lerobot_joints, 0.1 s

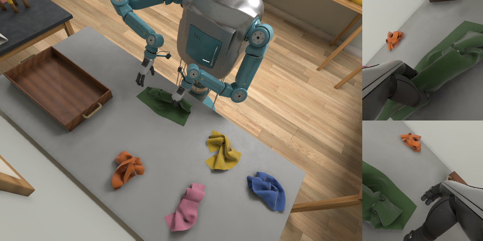R joints 79 47 -95 129 37 -82 88, 416 -153 910, -10 0 -100, 100 0 -10, 80, tips 15 -1 125, 21 94 125, 4 94 126. L joints 26 15 -57 117 -2 -98 58, 379 42 828, -11 0 -99, -99 -1 11, 0, tips 17 -42 124, 21 -61 125, 4 -50 125. Torso joints 325. Base. Camera 949 357 1792, -44 -20 -87, -60 79 12
{"right_j1.pos": 78.6, "right_j2.pos": 46.8, "right_j3.pos": -94.8, "right_j4.pos": 129.4, "right_j5.pos": 37.5, "right_j6.pos": -82.0, "right_j7.pos": 88.1, "right_grip.pos": 84, "right_thumb_x.pos": 14.5, "right_thumb_y.pos": -1.3, "right_thumb_z.pos": 124.6, "right_index_x.pos": 21.3, "right_index_y.pos": 94.4, "right_index_z.pos": 125.2, "right_middle_x.pos": 4.1, "right_middle_y.pos": 93.9, "right_middle_z.pos": 125.6, "left_j1.pos": 25.8, "left_j2.pos": 14.7, "left_j3.pos": -56.8, "left_j4.pos": 116.5, "left_j5.pos": -1.8, "left_j6.pos": -98.1, "left_j7.pos": 58.0, "left_grip.pos": 0, "left_thumb_x.pos": 17.2, "left_thumb_y.pos": -42.0, "left_thumb_z.pos": 123.5, "left_index_x.pos": 20.8, "left_index_y.pos": -61.2, "left_index_z.pos": 124.5, "left_middle_x.pos": 4.1, "left_middle_y.pos": -49.6, "left_middle_z.pos": 125.0, "t1.pos": 325.0, "forward.pos": 0.0, "left.pos": 0.0, "turn_left.pos": 0.0}

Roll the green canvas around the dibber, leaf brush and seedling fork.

{"right_j1.pos": 78.6, "right_j2.pos": 46.8, "right_j3.pos": -94.9, "right_j4.pos": 129.4, "right_j5.pos": 37.5, "right_j6.pos": -81.9, "right_j7.pos": 88.1, "right_grip.pos": 84, "right_thumb_x.pos": 14.6, "right_thumb_y.pos": -1.2, "right_thumb_z.pos": 124.6, "right_index_x.pos": 21.3, "right_index_y.pos": 94.6, "right_index_z.pos": 125.2, "right_middle_x.pos": 4.1, "right_middle_y.pos": 94.1, "right_middle_z.pos": 125.7, "left_j1.pos": 27.9, "left_j2.pos": 12.2, "left_j3.pos": -52.5, "left_j4.pos": 112.9, "left_j5.pos": 6.4, "left_j6.pos": -102.4, "left_j7.pos": 54.9, "left_grip.pos": 0, "left_thumb_x.pos": 15.5, "left_thumb_y.pos": -44.4, "left_thumb_z.pos": 122.0, "left_index_x.pos": 20.8, "left_index_y.pos": -60.1, "left_index_z.pos": 123.9, "left_middle_x.pos": 4.8, "left_middle_y.pos": -47.6, "left_middle_z.pos": 123.9, "t1.pos": 325.0, "forward.pos": 0.0, "left.pos": -0.1, "turn_left.pos": 0.0}
